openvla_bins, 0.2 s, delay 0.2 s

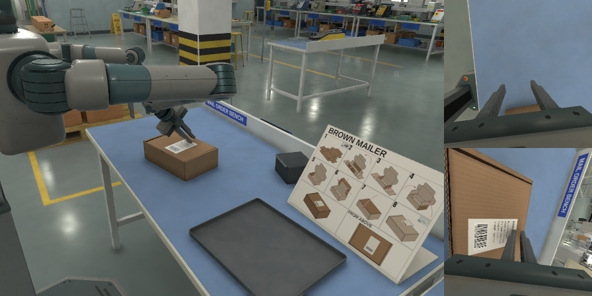R -131 -41 1416, 43 49 75, 54 -81 22, 11. L -377 -160 1570, -1 90 43, 73 -28 62, 70. Base. Camera 684, 1 -90 -43

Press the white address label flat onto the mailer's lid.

125 113 117 128 128 128 25 128 128 128 128 128 128 139 128 128 128
